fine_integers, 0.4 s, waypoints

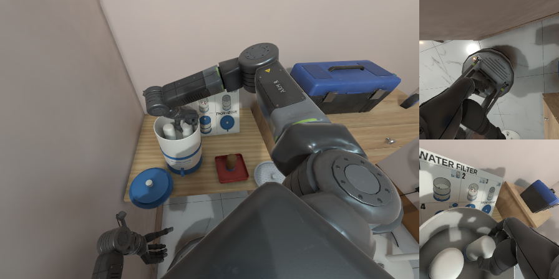R 485 -282 248, 0 0 -100, 12 -99 0, 29, tips 19 16 124, 16 76 126, 6 45 63, -10 43 56, -22 42 51. L 241 19 -19, -26 -83 -50, 12 -54 83, 96, tips 15 12 123, 21 -106 124, 4 -106 125, -13 -107 122, -28 -104 102. Base. Head -39 50. Camera 52 -50 733, 50 -41 -76, -63 -77 0
48480,-28155,24781,31326,1830,-47,2938,1876,1597,12423,1578,7611,12569,646,4459,6259,-997,4350,5556,-2199,4211,5052,24094,1919,-1864,21128,-241,-3547,9600,1508,1199,12309,2110,-10569,12422,397,-10623,12529,-1254,-10687,12156,-2812,-10441,10219,0,0,0,-6879,8678

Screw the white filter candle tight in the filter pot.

48533,-28202,24818,27909,14515,-57,3445,1774,1293,12422,1575,8054,12567,646,4411,6404,-1027,4288,5578,-2145,4169,5084,24123,1879,-1864,21133,-243,-3542,9600,1508,1198,12309,2110,-10569,12423,397,-10623,12529,-1254,-10687,12156,-2812,-10441,10220,3,-2,3,-6878,8677
